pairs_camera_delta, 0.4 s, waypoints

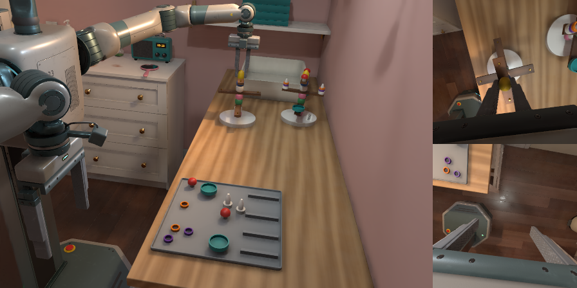R -286 153 685, -5 88 47, -16 46 -88, 128. L 109 -308 1598, -5 88 47, 98 13 -13, 28. Base. Camera 698, 5 -88 -47

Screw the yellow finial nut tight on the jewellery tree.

R: position x=+0 y=+0 z=+0 | L: position x=-1 y=+0 z=+0 rotation rx=-2.8 ry=+48.5 rz=+25.9 grip=-18 | base forward=+0 left=+0 turn_left=+0.0
